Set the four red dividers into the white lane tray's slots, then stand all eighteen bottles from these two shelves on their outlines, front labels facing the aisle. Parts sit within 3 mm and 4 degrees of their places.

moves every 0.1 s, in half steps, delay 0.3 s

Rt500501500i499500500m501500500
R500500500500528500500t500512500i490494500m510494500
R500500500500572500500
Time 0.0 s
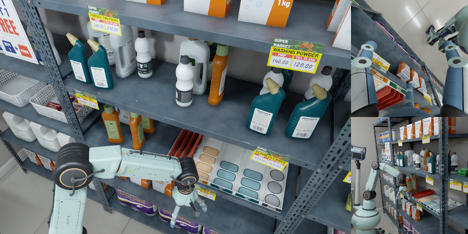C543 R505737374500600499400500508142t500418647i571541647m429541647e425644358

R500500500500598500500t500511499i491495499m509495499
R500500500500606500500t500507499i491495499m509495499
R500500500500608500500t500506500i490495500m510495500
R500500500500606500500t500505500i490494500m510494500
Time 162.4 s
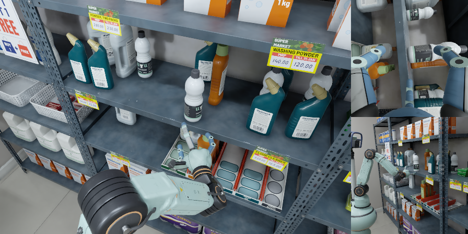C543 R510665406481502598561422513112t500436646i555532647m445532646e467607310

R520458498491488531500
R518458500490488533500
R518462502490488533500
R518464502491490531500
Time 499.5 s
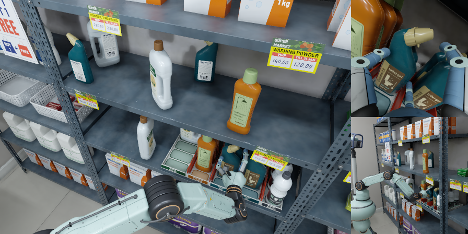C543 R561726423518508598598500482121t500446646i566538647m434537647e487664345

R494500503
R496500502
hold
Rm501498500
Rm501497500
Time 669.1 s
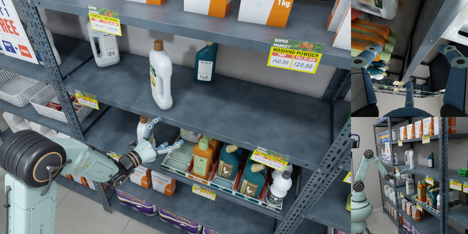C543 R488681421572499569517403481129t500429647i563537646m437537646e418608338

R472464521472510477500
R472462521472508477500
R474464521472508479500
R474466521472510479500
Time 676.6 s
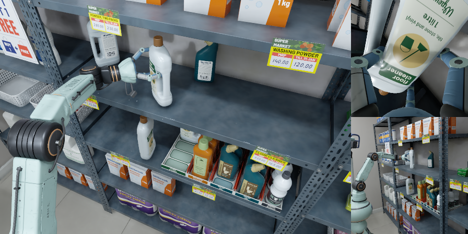C543 R479628466594499534466498594103t500439646i550531646m452532646e408618359

hold
hold
R498494496
hold
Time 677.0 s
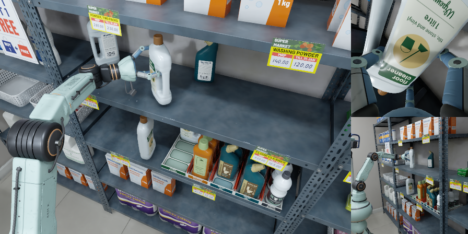C543 R479627466594499534466498594101t500439646i549531647m451530647e408618359

hold
hold
R493496475496498498500
R484496448496494498500
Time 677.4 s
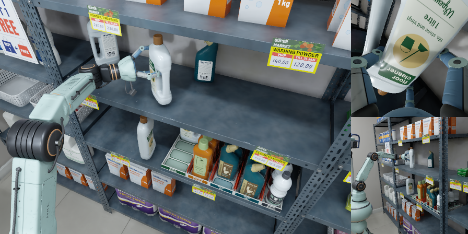C543 R479626465594499534466498594101t500439646i549530647m452530647e408617359

R474494421498492500500
R470496404500490500500
R469504400498488500500
R470512404498488502500
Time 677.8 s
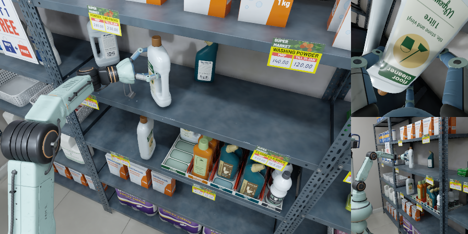C543 R477627461593499536464499593101t500439646i549531647m452530647e408613353

R477524419498490502500
R483536436498490500500
R491556453498490500500
R498572466496490500500
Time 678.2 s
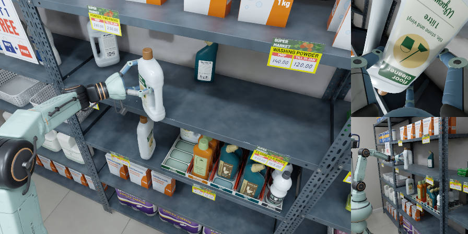C543 R470628440590499545455499590101t500439646i549530647m452530647e405603330

R502588478496490500500
R507594487498490500500
R511600491498488500500
R513600495498488498500
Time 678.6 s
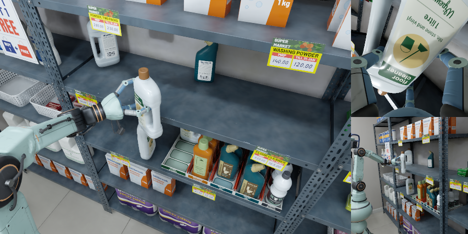C543 R467641429585500552448499585101t500439646i549530647m452530647e404601320

R511598495498490498500
R510598497498490500500
R512596499498488500500
R514590500498488500500
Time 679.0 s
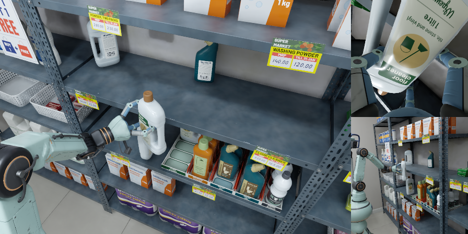C543 R469664427580500560440500580101t500439646i549530647m452530647e407603329

R514586502498490500500
R515582506498490498500
R519584514498488498500
R526580523500486500500
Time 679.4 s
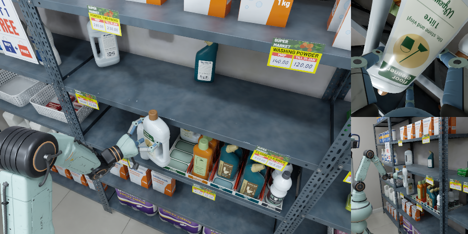C543 R472686428575500567433499575101t500439646i549530647m452530647e413610345

R531568532498486500500t500512501i498496500m502496500
R536548542498486498500t500520500i496493500m503493500
R544530561498484498500t500529499i494489499m504490499
R552518580498482498500t500533497i489484499m502485499
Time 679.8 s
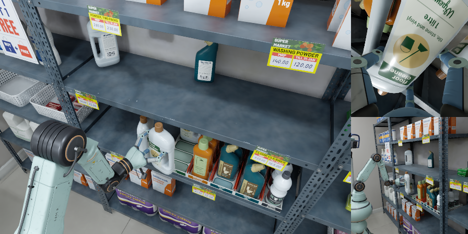C543 R475703430569500572428499569101t500439646i549530647m452530647e423622361

R555508586498482498500t500533496i487480499m502481499
R557504587498482500500t500533496m504480499
R550504580498486500500
R541510571498490498500
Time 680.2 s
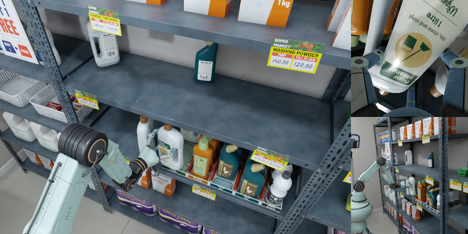C543 R485714445559500581419500559102t500441647i552533646m454533646e433633368

R535518566500494498500
R529524562
R521522551
R514514536
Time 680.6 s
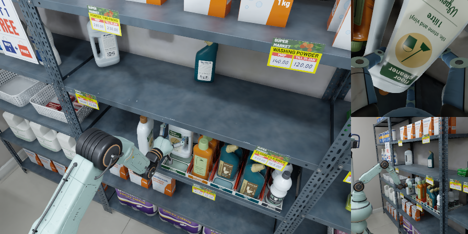C543 R496718463550501587413500550101t500441647i551533646m454533646e441642372

R506502519
hold
R498490500
hold
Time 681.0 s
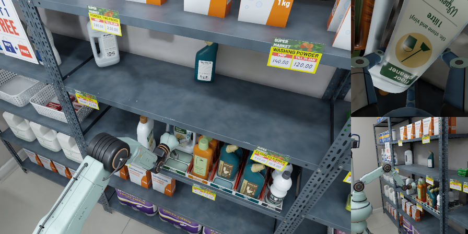C543 R502724474549501587413500549101t500441647i551533646m454533646e444653377

hold
hold
hold
hold
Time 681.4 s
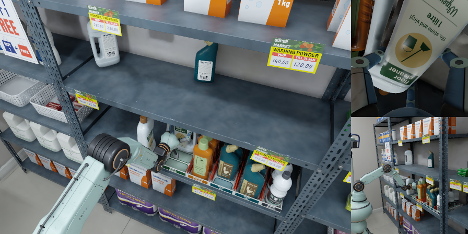C543 R502724475549501587413500549101t500441647i551533646m454533646e444653378

hold
R498494500
hold
hold
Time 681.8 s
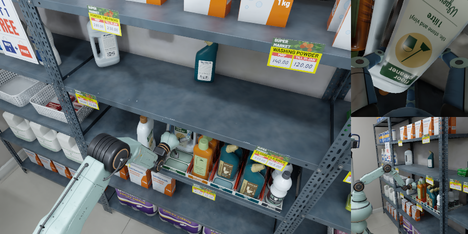C543 R502724475549501587413500549101t500441647i551533646m454533646e444653378

hold
R503498508500502498500
R506504517
R506508515500502498500
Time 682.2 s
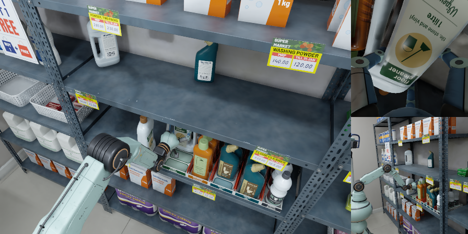C543 R502724475549501587413500549101t500441647i551533646m454533646e444653378

R503510506
R500502502
hold
hold
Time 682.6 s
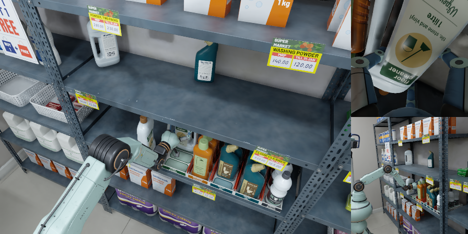C543 R503725478550500587413500550101t500441647i551533646m454533646e444656379

R500496498
hold
hold
hold
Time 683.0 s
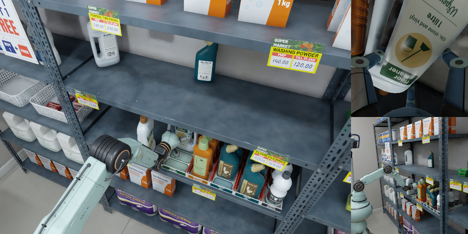C543 R504726478550500586414500550101t500441647i551533646m454533646e444657380

R498502500500500500500t500503500i493492500m500497500
R498506500t500501500i500500501m500500501
Rt500498500i502501500m498501500
R496504502t500499500i505502500m497502500
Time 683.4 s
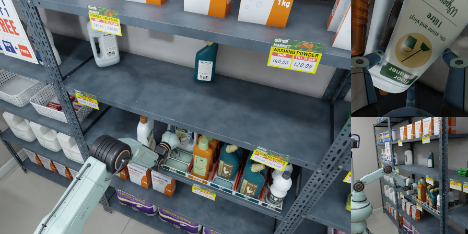C543 R504726478550500586414500550101t500441647i551533646m454533646e444657380

R494504503t500493500i510504500m489505500
R492502503500500500500t500491500i512504500m487504500
R492502503t500492500i506501500m490501500
Rm495499500
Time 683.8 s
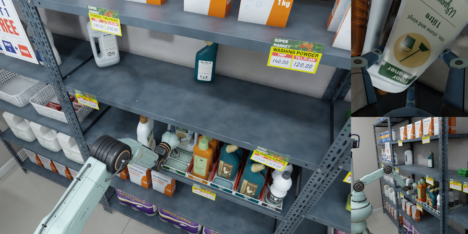C543 R503727478550500586414500550107t500436647i552534646m452534646e444658380

R498500502i499498500
Rt500500499m499499500
Rt500502500
Rt500503500
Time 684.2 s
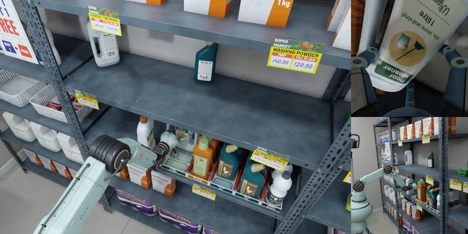C543 R502727479550500587413500550127t500426646i561537646m440536647e443658380

hold
hold
R500502502t500502500
hold
Rt500502501
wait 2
